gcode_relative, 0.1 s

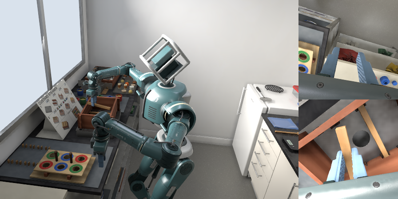R 374 -433 991, 0 0 -100, -66 -75 0, 15. L 448 302 1087, 0 0 -100, 37 93 0, 34. Base. Camera 598 1193 1838, -33 -84 -44, -94 34 6

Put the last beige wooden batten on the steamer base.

T1 G91 G1 X0.7 Y-0.1 Z-4.3 A-0.1 B0.2 C0.0 S0.0
